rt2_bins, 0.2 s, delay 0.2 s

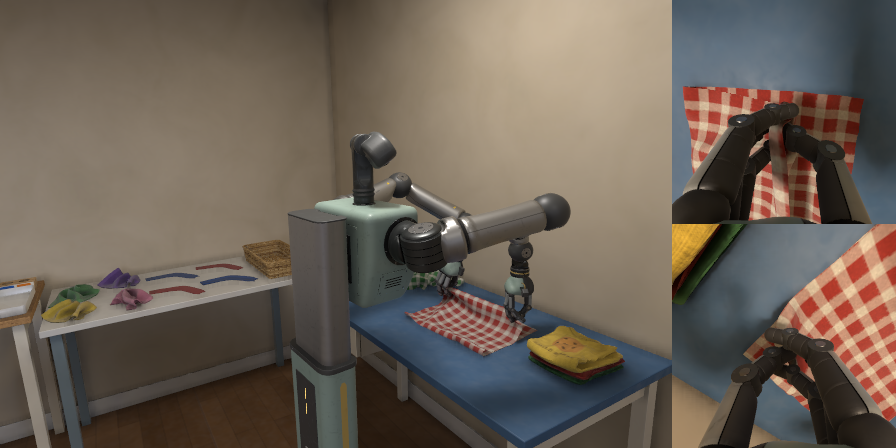R 561 -166 914, -1 -1 -100, -79 62 0, 0, tips 0 6 141, 23 -11 141, 0 18 152, -23 -10 141. L 545 157 914, -11 26 -96, 99 -1 -12, 0, tips 0 -1 141, 23 6 141, 0 -15 149, -23 5 142. Base. Camera -678 -1049 1559, 51 84 -21, 85 -53 -5

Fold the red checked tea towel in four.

0 142 129 121 129 125 123 255 128 128 128 128 128 128 128 128 128 128 128 128 143 129 121 134 128 127 255 128 128 128 128 128 128 128 128 128 128 128 128 128 128 128
